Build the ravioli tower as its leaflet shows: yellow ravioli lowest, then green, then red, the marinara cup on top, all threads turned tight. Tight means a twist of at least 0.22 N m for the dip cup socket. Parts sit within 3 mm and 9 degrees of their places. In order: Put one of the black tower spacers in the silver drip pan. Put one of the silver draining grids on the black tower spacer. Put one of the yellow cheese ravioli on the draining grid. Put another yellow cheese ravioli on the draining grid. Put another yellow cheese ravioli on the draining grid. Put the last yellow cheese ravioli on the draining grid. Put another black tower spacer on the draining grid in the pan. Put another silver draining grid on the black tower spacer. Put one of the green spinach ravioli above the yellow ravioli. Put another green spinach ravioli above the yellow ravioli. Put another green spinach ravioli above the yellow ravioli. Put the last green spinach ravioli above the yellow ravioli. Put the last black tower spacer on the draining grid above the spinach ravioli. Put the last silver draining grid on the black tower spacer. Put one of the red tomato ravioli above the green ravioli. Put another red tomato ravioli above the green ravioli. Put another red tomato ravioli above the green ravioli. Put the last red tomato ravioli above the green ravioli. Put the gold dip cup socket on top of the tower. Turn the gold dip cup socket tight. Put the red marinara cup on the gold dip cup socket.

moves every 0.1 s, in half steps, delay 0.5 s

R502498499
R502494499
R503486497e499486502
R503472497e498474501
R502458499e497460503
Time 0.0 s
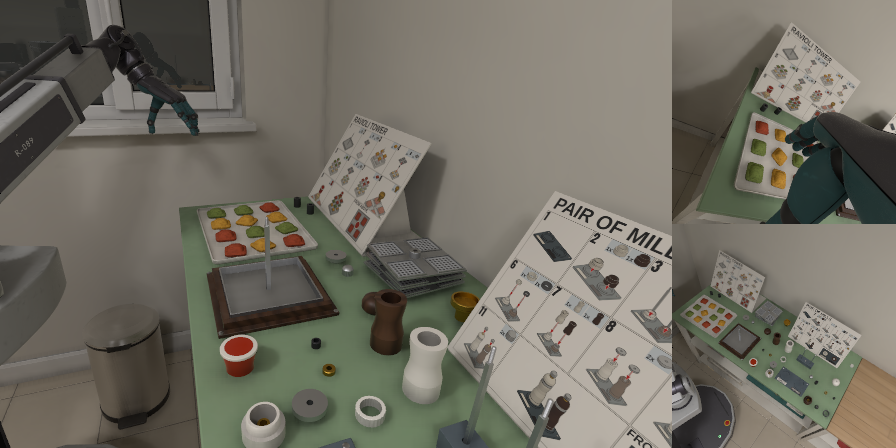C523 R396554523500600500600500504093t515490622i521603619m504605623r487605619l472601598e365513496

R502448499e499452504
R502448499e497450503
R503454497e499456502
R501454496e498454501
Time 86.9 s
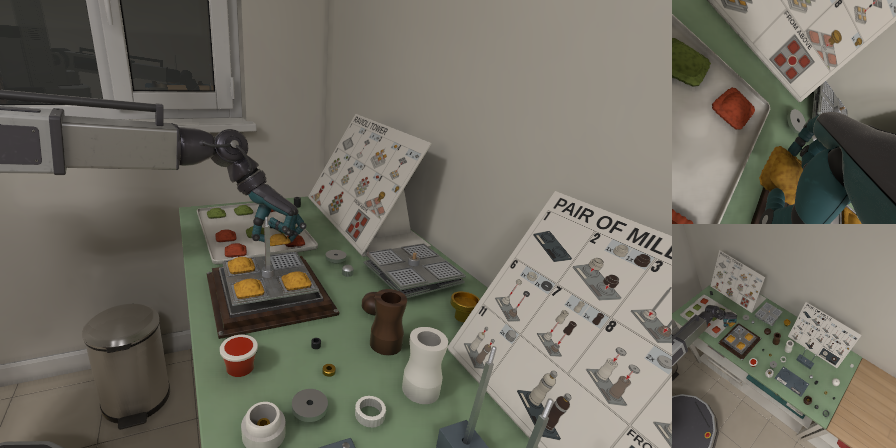C523 R472599454497597476599507515019t517520607i517576605m507532573r492529567l483531558e426546445

R512490466506562495500
R511488462506562495500
R512488458506562495500
R513486454506562495500
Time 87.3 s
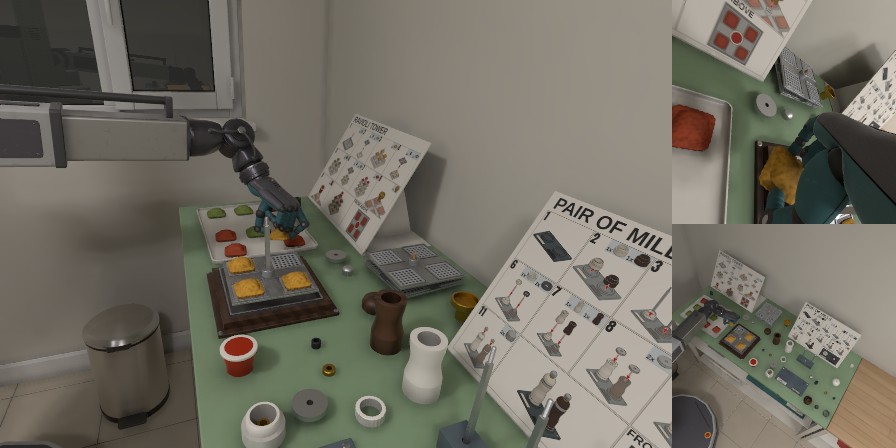C523 R473596451491598484595503470019t517520607i517576605m507532570r492528565l483531557e428543452

R515488456503558497500
R510494465503550497500
R507504477502536499500
R504512487502518501500
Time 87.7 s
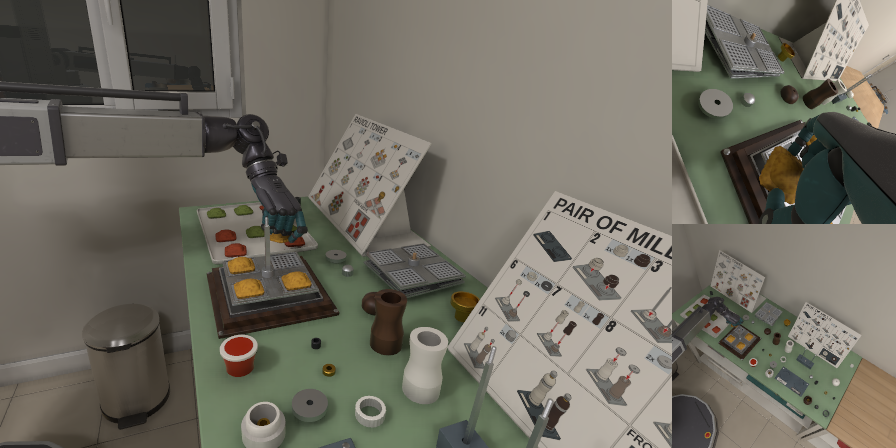C523 R475594444490599493571502430019t517520607i517576605m507532570r492528564l483531557e435541453

R502514494500506500500
R501508498
hold
hold
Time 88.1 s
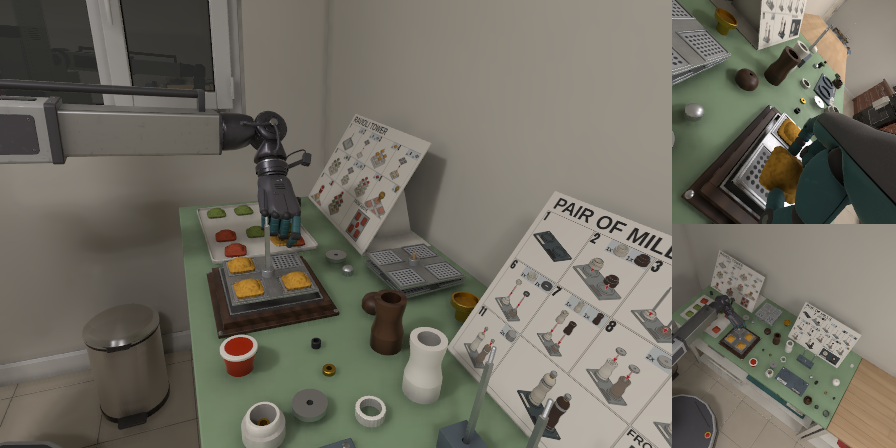C523 R478592437493600500538503407019t517520607i517576605m507532570r492528564l483531557e445539450

R502508499
R502514499
R502520499
R501524498502498501500
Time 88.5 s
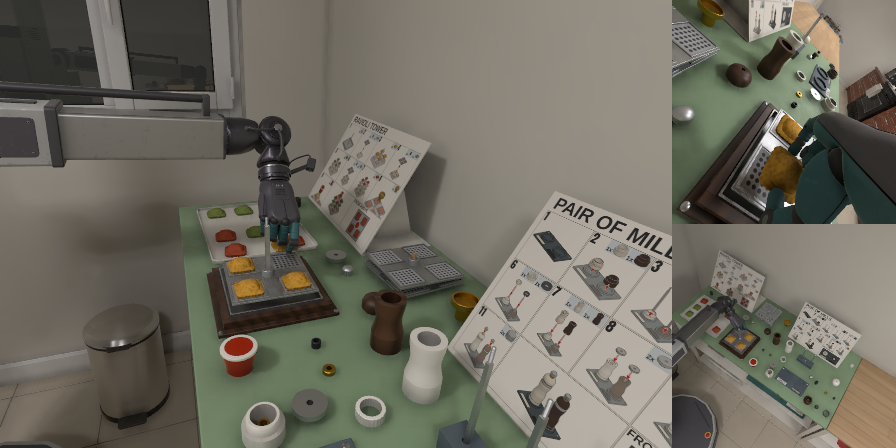C523 R478594436493600501533503406019t517520607i517576605m507532570r492528564l483531557e447541450

R501522498
R501516498t501509497i501492498
R501508498t500503499i500497499
Rt500499500i500501500r500499500
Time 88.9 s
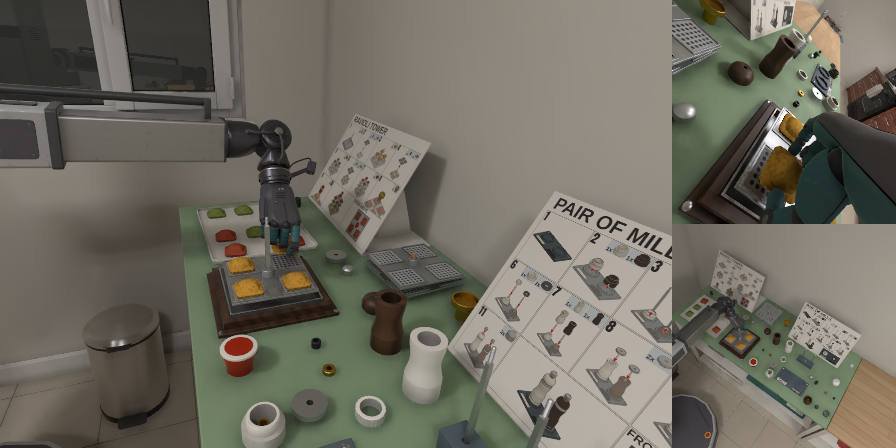C523 R478596436493600501533503406019t517520607i517576605m507532570r492528564l483531557e447542450

Rr500499500
Ri500501500r500501500
Rt500499501i500501500r500501500
Ri500502501
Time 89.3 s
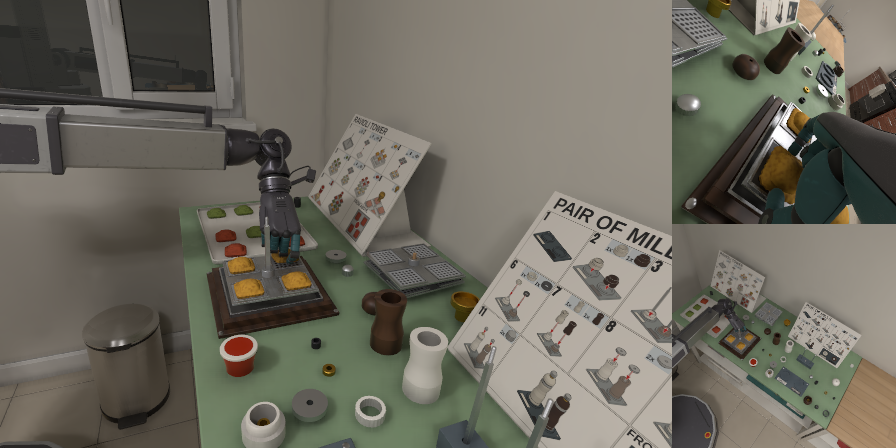C523 R478601436492600501534504406019t517520607i517576605m507532570r492528564l483531557e447546449

R502492499t500499501
R502482499t499499500i499500500m500501507r500500503l500500502
R501468498m500501511r499501506l500500508
R501460498t499500499m500503513l500500506
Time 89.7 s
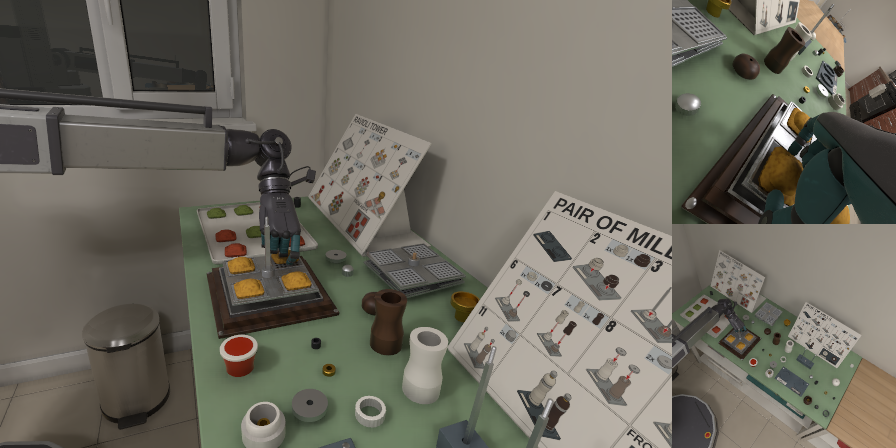C523 R478601436493600501534504406021t517518607i517578605m507532570r492528565l483531557e447546449

R501464498l500501509
R501476498m499503506r500501503
R501490498m499502504r500501503l500501505
Rr500501503l500502505
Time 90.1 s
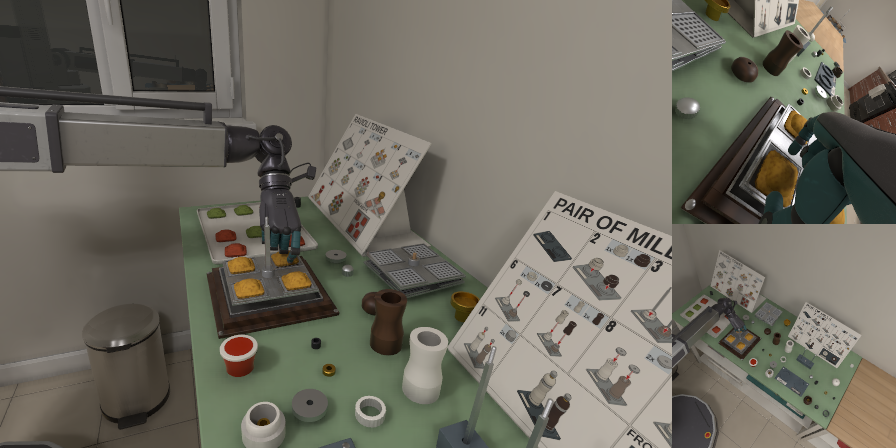C523 R478598436493600501534504406023t517517608i516579605m507532573r492529567l483531558e447545449

Rr500501503l500501502
Rl500501502
Rr500500501l500501502
R501504496
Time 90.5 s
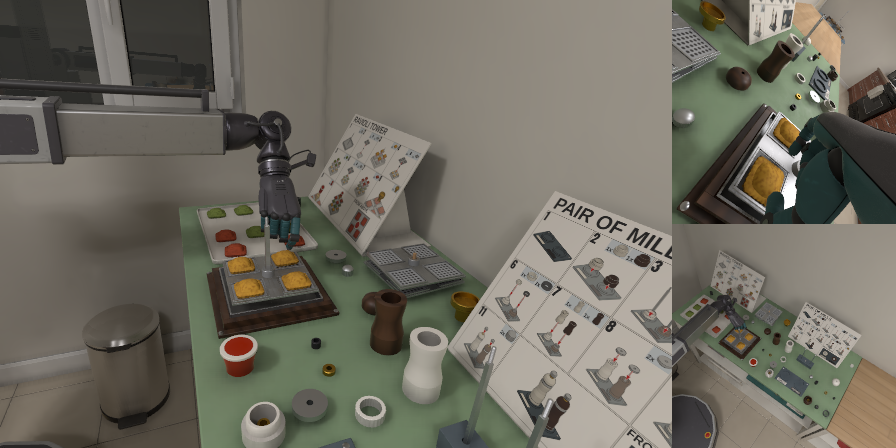C523 R478591436493600502534504406025t516517607i516579605m506536585r492530574l482531566e447539449

R504510495500498500500
R503512497
R501512498499498502500
R501508498
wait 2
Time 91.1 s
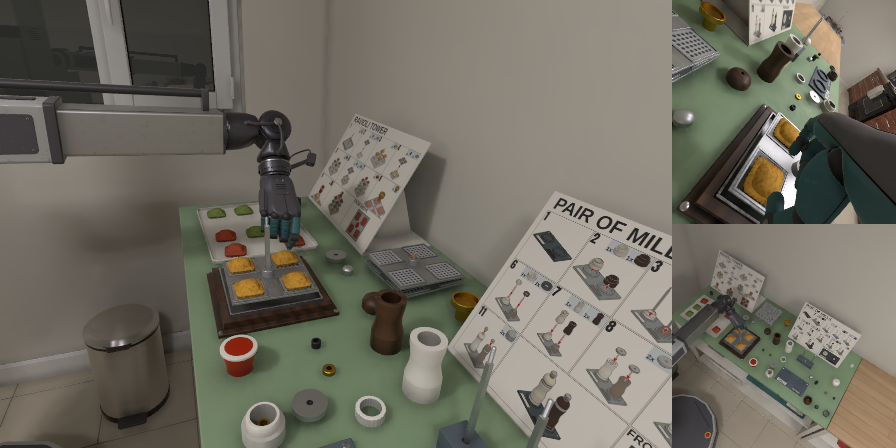C523 R478592436493600501534504406025t516517607i516579605m506536586r492531578l482532570e447539449

R501512498501500498500
R501522498
R501524498
R501522498
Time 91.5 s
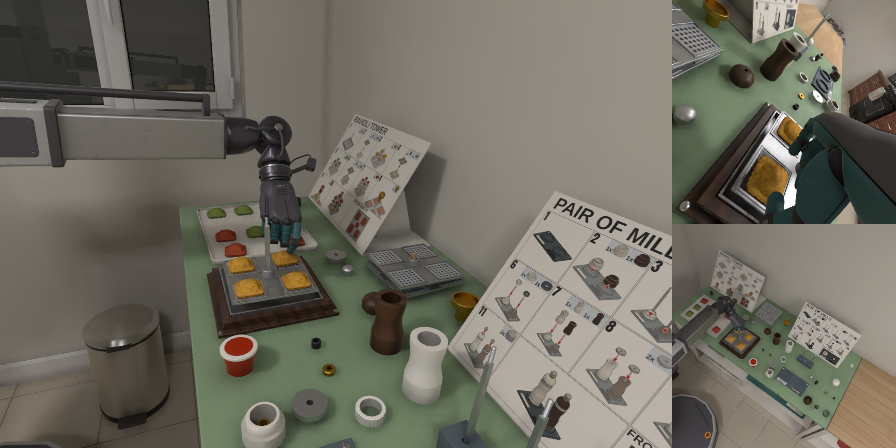C523 R478594435492600501535504406025t516517607i516579605m506536586r492531578l481533570e447541449

R501514498
R501506498
hold
Rt500502499i500498500
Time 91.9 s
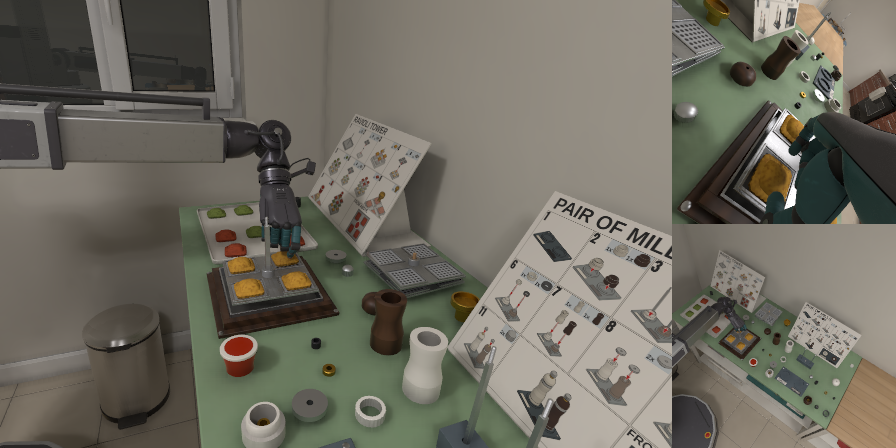C523 R478597435493600501535504406025t516517607i516579605m506536586r492531578l481533570e447543449

Rt501504498i501495500
Rt501504498
Rt501504498i501495500
Rt500504499i500495500
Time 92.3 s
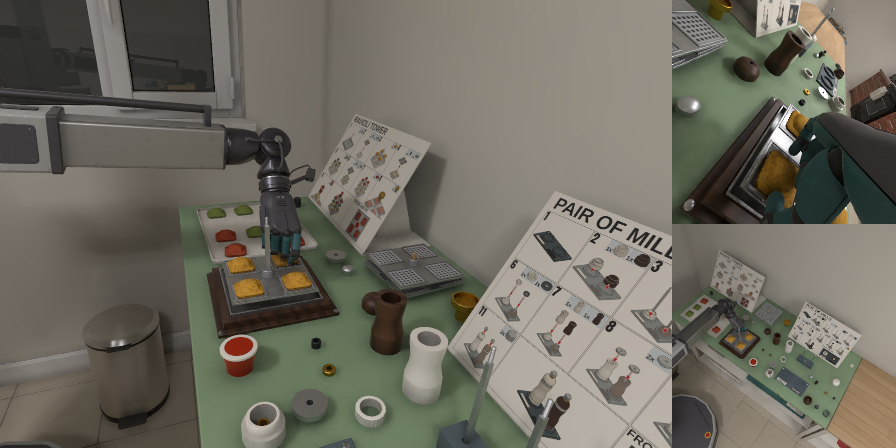C523 R478600435493600501535504406025t516517607i516579605m506536586r492531578l481533570e447546449

Rt500505499i500495500
Ri500495500
Rt501500500i500499500
Rt501500500i500498499m500499497r500499497l501499498
Rm501498496r500499496l501499497
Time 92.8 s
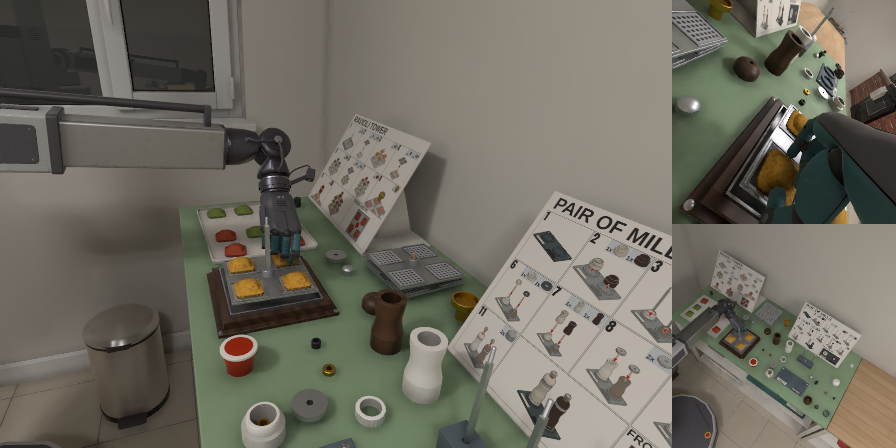C523 R478600435493600501535504406018t517522605i517574605m506536586r492531578l481533570e447546449

Rt500502499i501497499m501498496r500499496l501499496
Rt500503499m500498496r500499496l501499496
Rm500499496r500499496
Ri500498500l501500498
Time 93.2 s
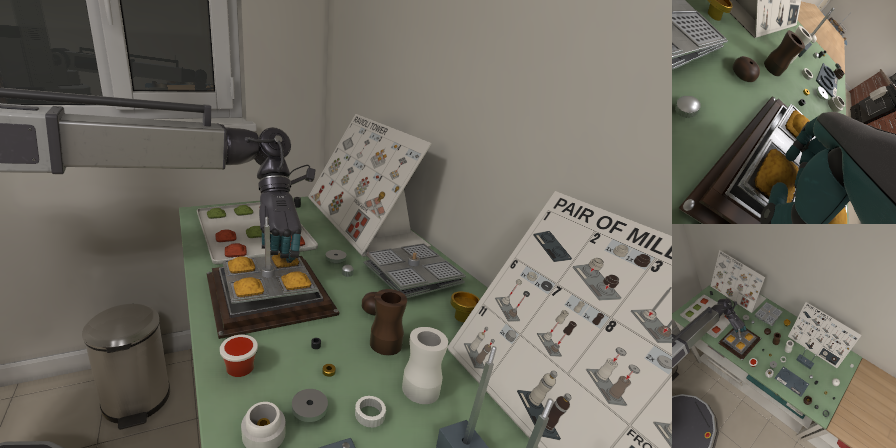C523 R478600435493600501535504406013t517525604i517570606m506536586r492531578l481533570e447546449

Rt500502500r500500497
Ri500498500m500500499
Rt500502500i500498499
Ri500498499
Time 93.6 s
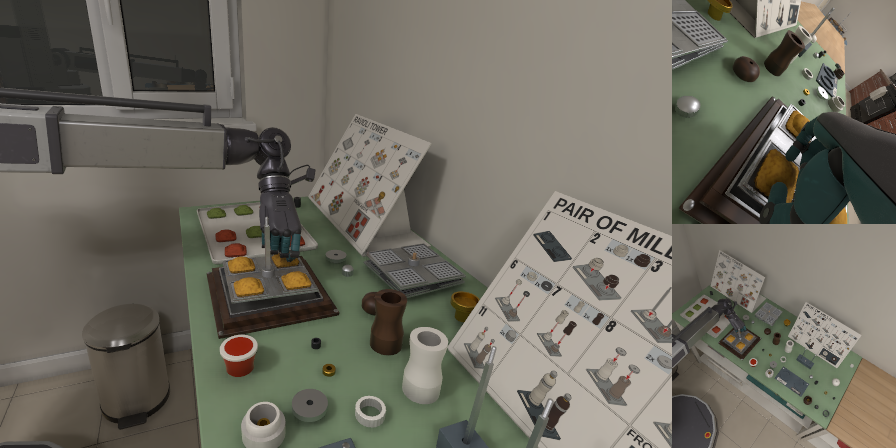C523 R478600435493600501535504406011t517525604i518569605m507534582r492530574l482531566e447546449

hold
Rt500501500i500500501r500500499
Rt500499500i500501501r500500501
Rt500498500i500502501r499500500
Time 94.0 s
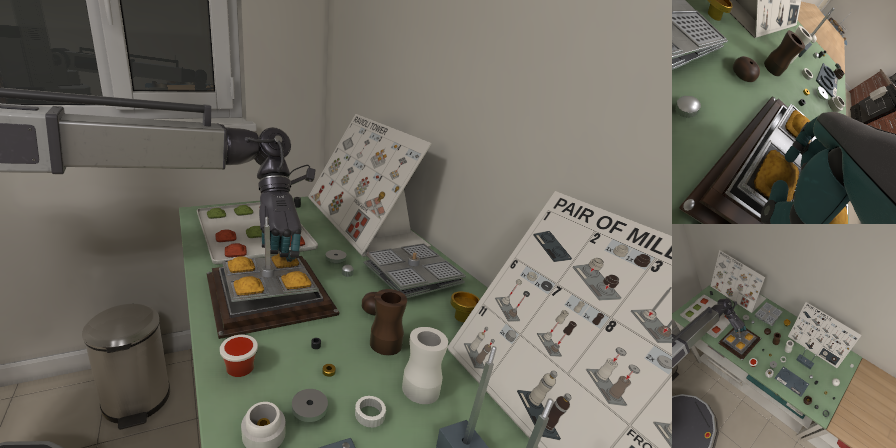C523 R478600435493600501535504406008t517527603i518567605m507534579r492530571l482531564e447546449

Ri500502500r500500499
Rt500498500i500502500r500500499
Rt500496501i500504500
Rt499494502i499508500m500501503r500500502l500500502
Rt499491503i498512499m500501505r499501503l500500504
Ri499508500m500502506l500500504
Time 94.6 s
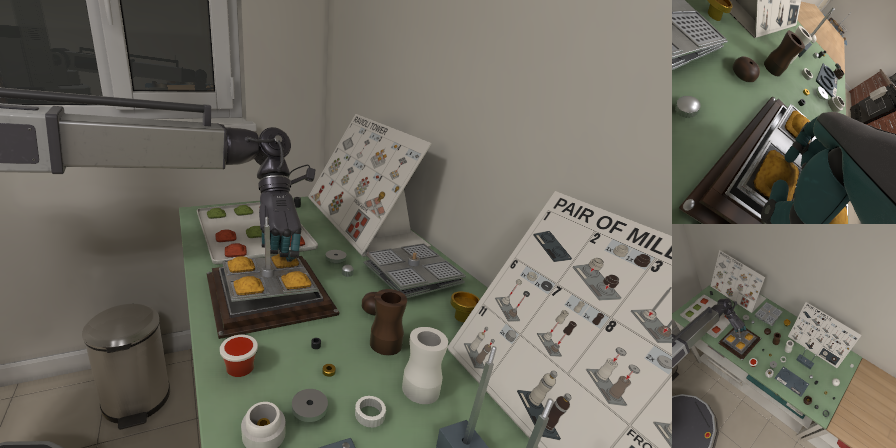C523 R478600435493600501535504406008t517527603i518567605m507534578r492530571l482531564e447546449

Rt499496501i499503500m500502505r499501503l500501504
Rt500499500r500501503
R501498498m500501502
R501492498r500500502l500501502
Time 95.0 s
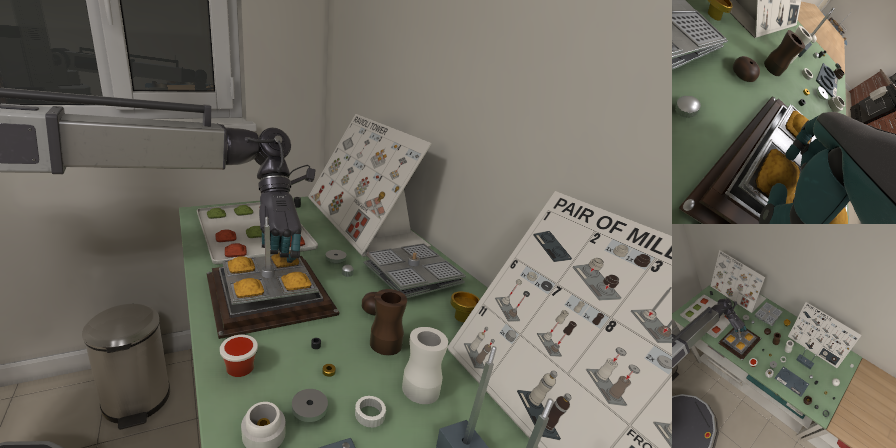C523 R478600435493600501535504406015t517523604i518572605m507534579r492530572l482531564e447546449

R501484498r500500501
R501474498
R501468498
R501470498
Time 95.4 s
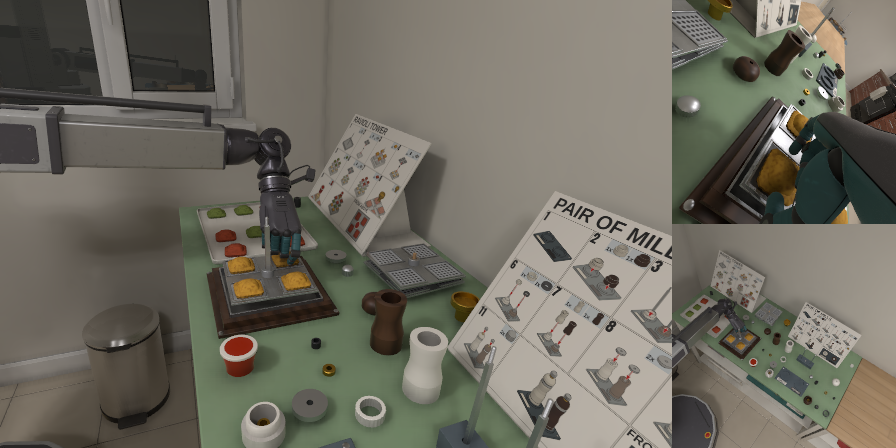C523 R478600435493600501535504406026t516517607i516580605m507536585r491531576l482531568e447546449

R501480498
R501490498
hold
hold
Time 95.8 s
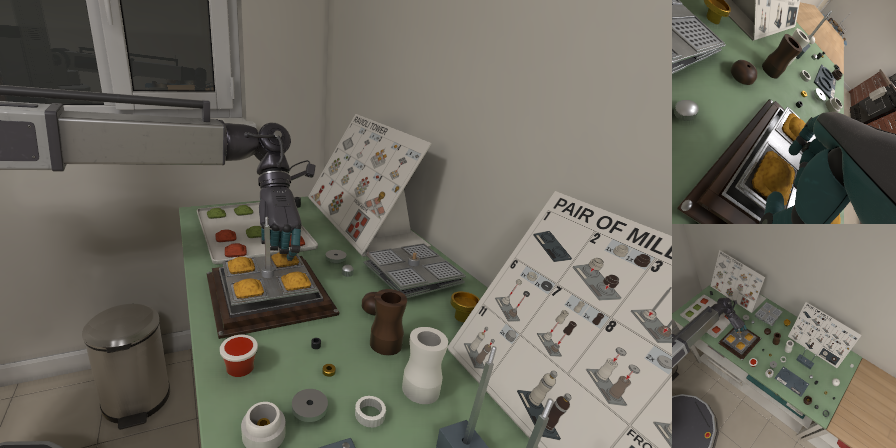C523 R478596435493600501535504406026t516517607i516579605m507536586r491531578l481532570e446543449

hold
R504498499500492500500
R512494503500480500500
R525490507501466498500
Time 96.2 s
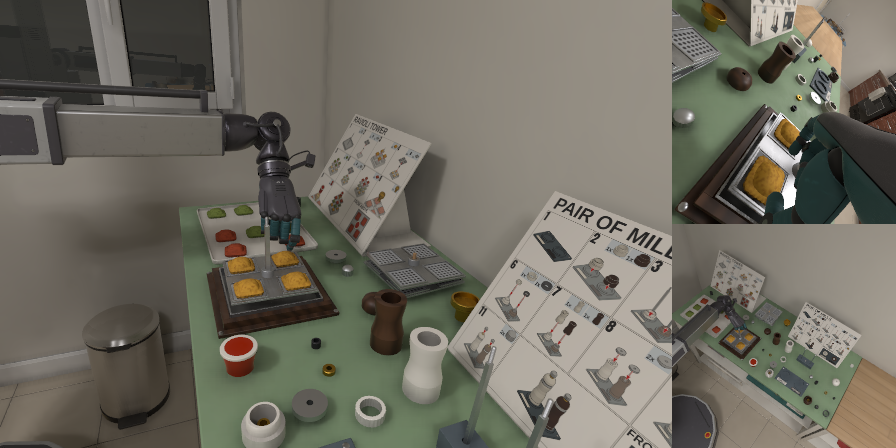C523 R478592435493600501535504406026t516517607i516579605m507536586r491531578l481532570e446539449

R541488508502454499500
R554488501502446499500
R560490493502442499500
R558494479502438499500
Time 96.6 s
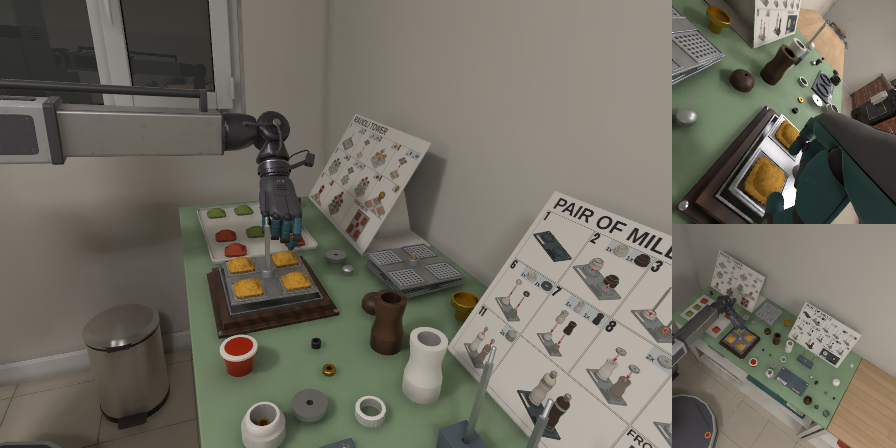C523 R479591435493600501539504408026t516517607i516579605m507536586r491531578l481532570e446539449

R551496469502438499500
R537500459503438497500
R523502450503438497500
R504504445503438497500
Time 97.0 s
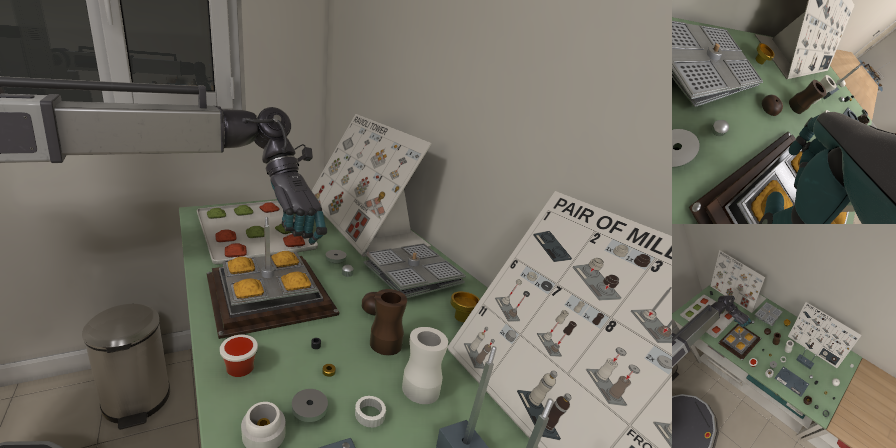C523 R488589437493600499569504428026t516517607i516579605m507536586r491531578l481532570e447537446

R485506444503440497500
R464510444502440499500
R452510449502442499500
R453510461502452499500
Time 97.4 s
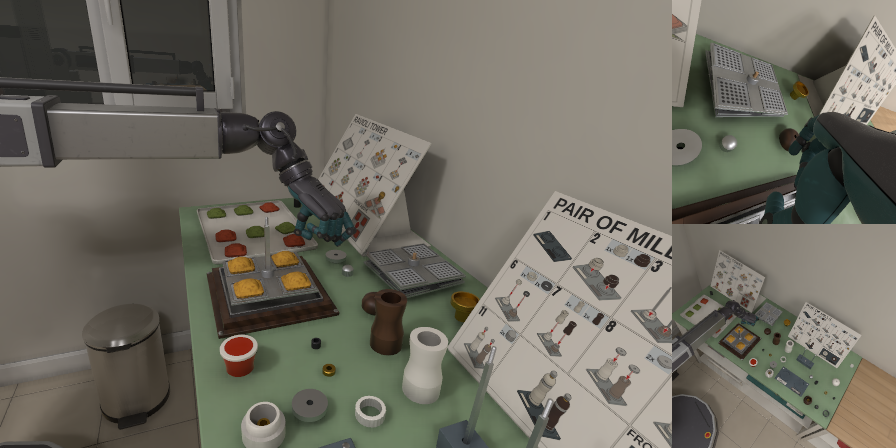C523 R498589430494600497594505467026t516517607i516579605m507536586r491531578l481532570e450536432

R464510475502462501500
R479514488502478501500
R493518494502490501500
R499512498
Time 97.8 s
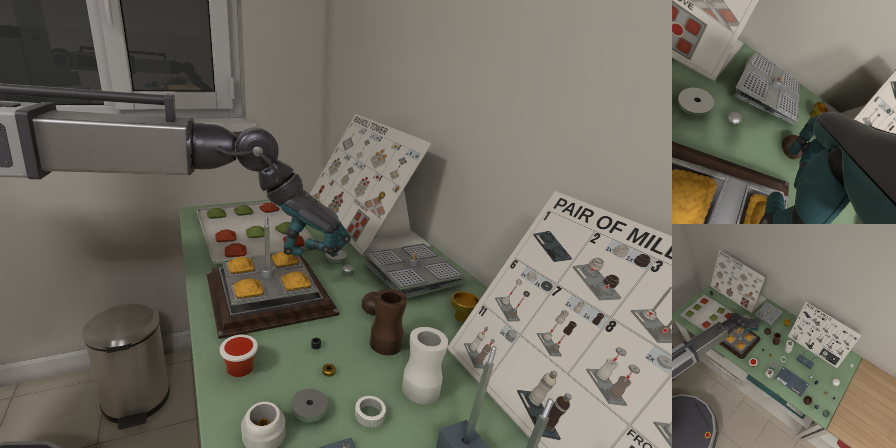C523 R493591419496600495599504512026t516517607i516579605m507536586r491531578l481532570e445537412

hold
hold
hold
R501510498
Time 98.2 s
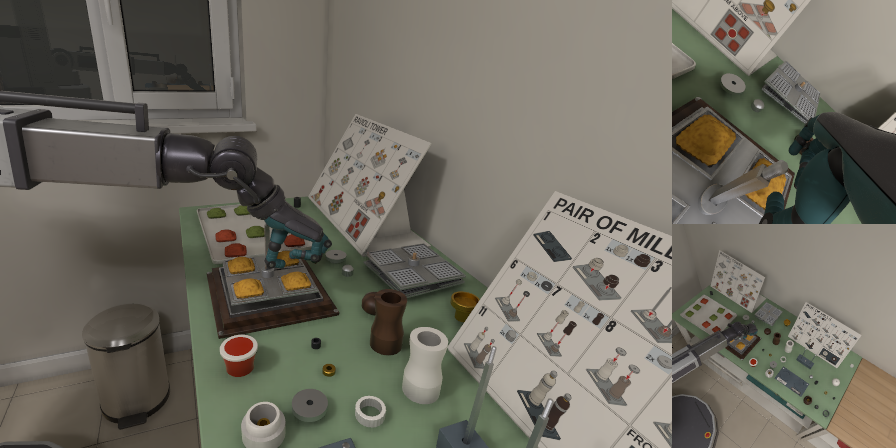C523 R486593415498600495594503535026t516517607i516579605m507536586r491531578l481532570e438540401

R501522498499502502500
R500526500
R500524500
hold
R501504498
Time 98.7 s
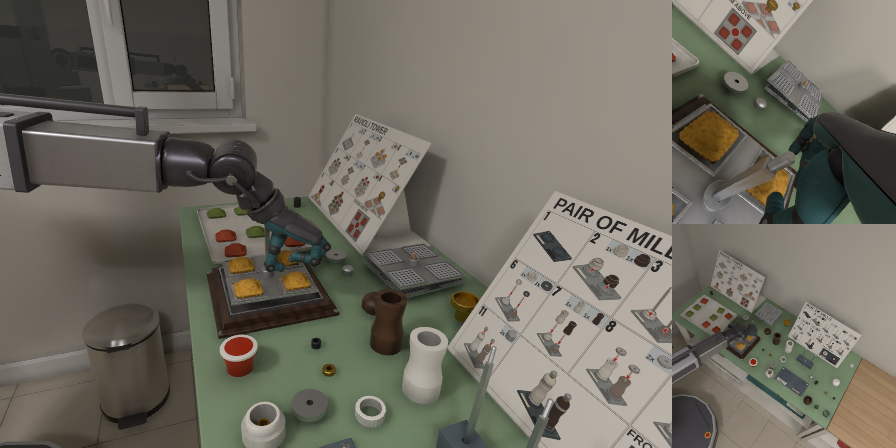C523 R486594414498600496593504536026t516517607i516579605m507536586r491531578l481532570e438541400

Rt500502499i500498500
Rt500505498i500495500
hold
Rt501504498i501495500
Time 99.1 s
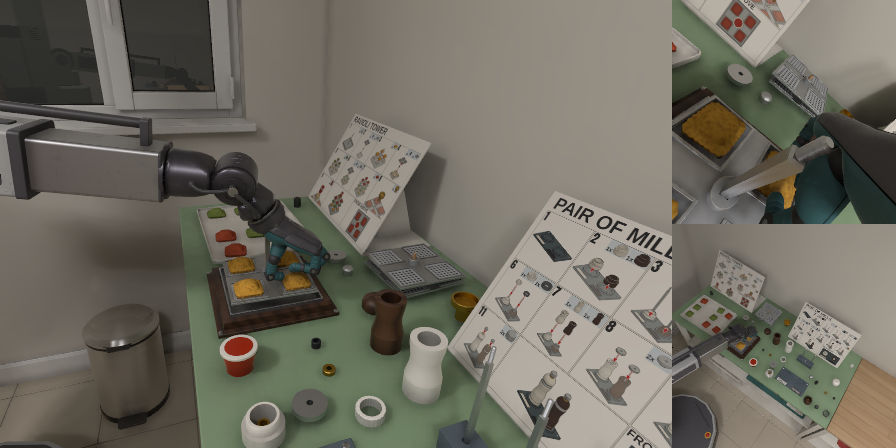C523 R486600415497600495594504535026t516517607i516579605m507536586r491531578l481532570e439545401

Rt501504499i501495500
Rt501505499i501495500
Ri500495500
Rt500499500i499500500
Rt499500500i500498499m500499499r500499498l501500499
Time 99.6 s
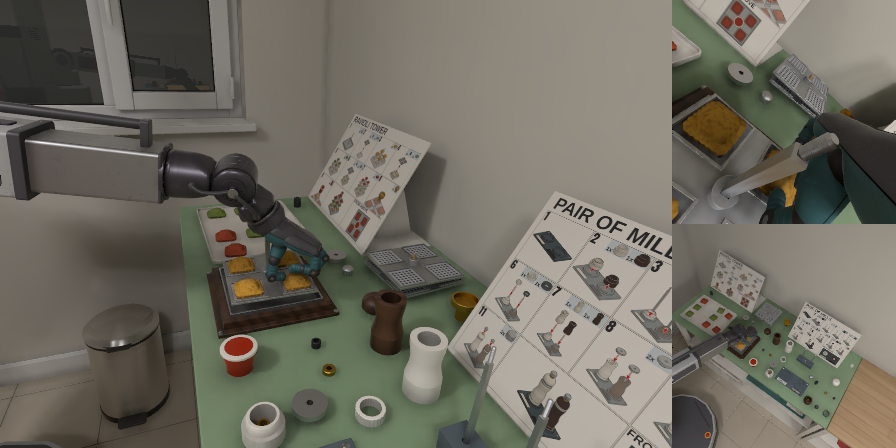C523 R486600415497600495594504535020t516521605i517576605m507536586r491531578l481532570e439545400

Rm500498496r500499496l501499497
Rt500502499i500497499l501499496
Rm500498496r500499496l501499496
Ri500498500m500499496r500499496
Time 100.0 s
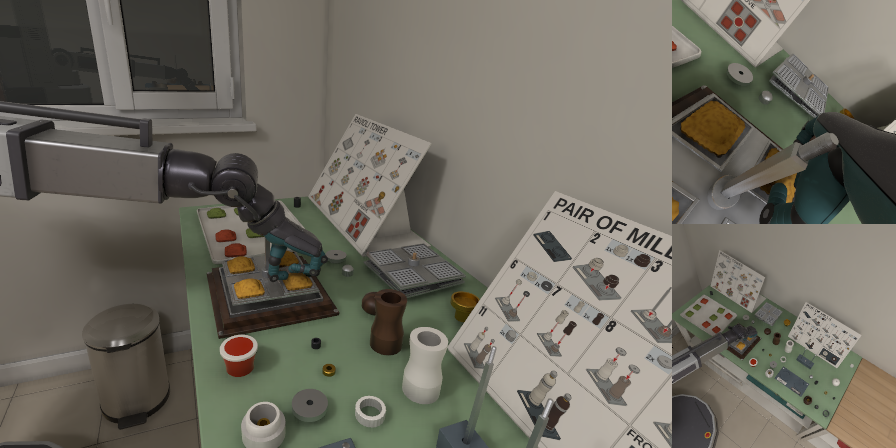C523 R486600415497600495594504535013t517525604i517570605m507536586r491531578l481532570e439545400

Rt500502500i500498500r500499496l501500498
Rm500500497
Ri500498499r500500497
Rt501502500
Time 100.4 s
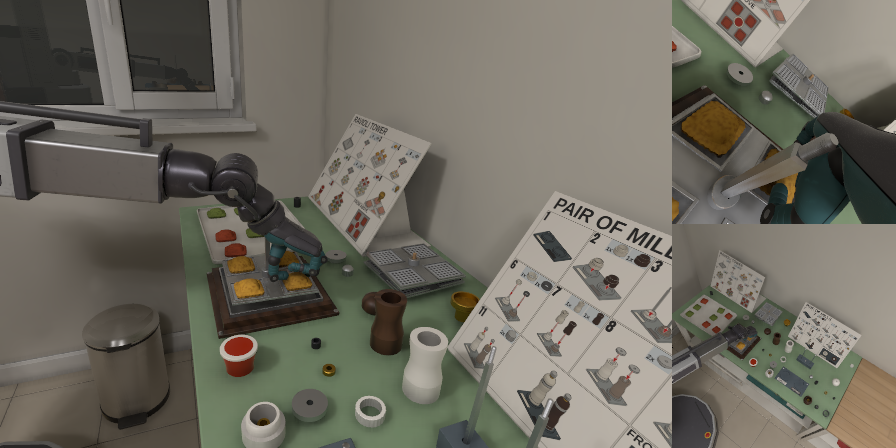C523 R486600415497600495594504535012t517525604i517569605m507535583r492531575l482532567e439545401

Ri500498500r500500499
Rt500501500i500500501
Rt500499500i500501501r500500501
Rt499498500i500502500m500500501
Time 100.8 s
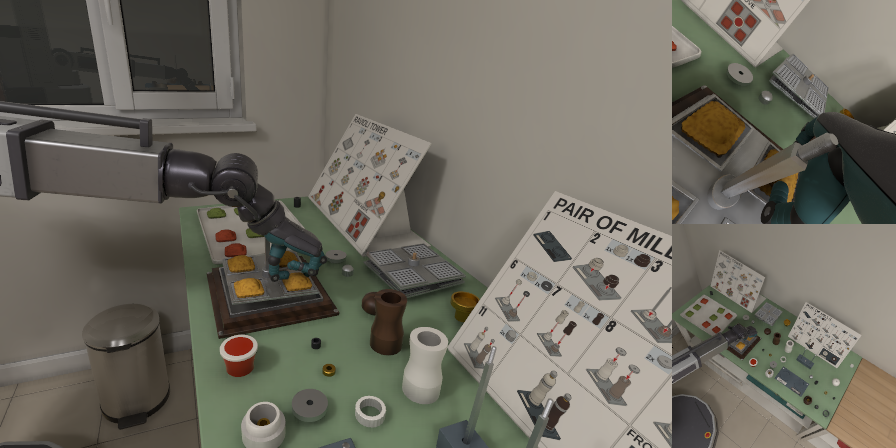C523 R486600415497600495594504535009t517527603i518568605m507534579r492530572l483531564e439545401

Rt499497500
Ri499502500
Rt499497501i499504500
Rt500494502i499509500m500501502r500500501l500500502
